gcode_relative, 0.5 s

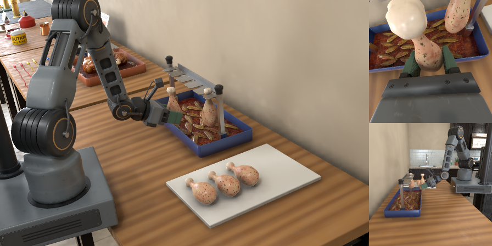R 456 268 100, 90 10 -43, 11 -99 -1, 49. Base. Camera 91 -1060 734, 26 86 -44, 94 -33 -10

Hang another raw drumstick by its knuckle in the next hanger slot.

G91 G1 X42.6 Y3.6 Z0.0 A0.0 B0.0 C0.0 S45.8
